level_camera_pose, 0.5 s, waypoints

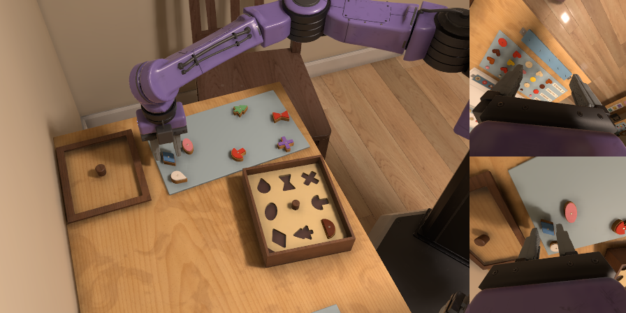R -148 851 664, 0 100 0, 97 0 25, 35. L 319 666 187, 0 100 0, 80 0 -59, 94. Base. Camera 1694, 0 80 61, 100 0 0
R463713416500600500597500525035 L580666297500600500580500441094 B500500500

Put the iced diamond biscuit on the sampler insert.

R463717416501600500597500523035
